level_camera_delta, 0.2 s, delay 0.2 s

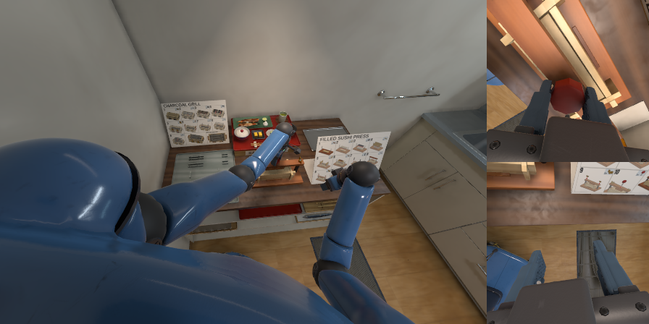R 374 612 327, 12 93 34, 94 -21 25, 64. L 183 727 539, 0 100 0, 63 0 77, 42. Base. Head 24 54. Camera 1716, 0 81 59, 100 0 0

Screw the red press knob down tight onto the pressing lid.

R500500500 L499498501501610500490 B500500500
